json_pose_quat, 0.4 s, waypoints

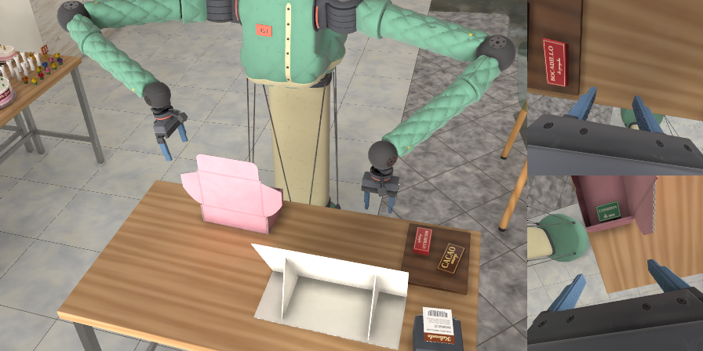R 602 -234 246, 1 17 -99, 100 -3 0, 110. L 608 474 128, 0 0 -100, -3 -100 0, 64. Base. Camera 2028 634 1346, -74 -29 -61, -32 95 -6
{"right": {"position": [0.602, -0.234, 0.246], "rotation": [0.058, -0.715, -0.694, -0.061], "gripper": 0.110}, "left": {"position": [0.608, 0.474, 0.128], "rotation": [0.002, 1.000, -0.014, -0.001], "gripper": 0.064}, "base": [0.000, 0.000, 0.000]}

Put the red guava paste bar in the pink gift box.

{"right": {"position": [0.603, -0.234, 0.247]}, "left": {"position": [0.616, 0.624, 0.100], "rotation": [-0.002, 1.000, -0.010, -0.002]}}
